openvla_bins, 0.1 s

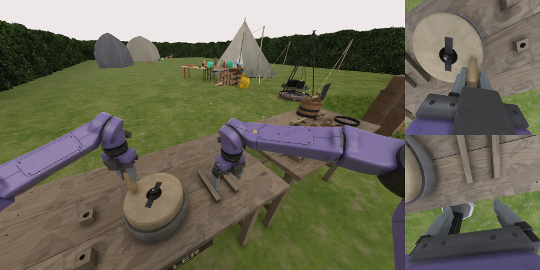R 94 173 513, 0 84 54, 89 -25 39, 94. L -278 156 508, 1 85 53, -99 -5 10, 30. Base. Camera 614, 0 -85 -53

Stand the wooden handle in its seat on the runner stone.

128 128 128 128 128 128 255 128 129 129 128 128 128 1 128 128 128
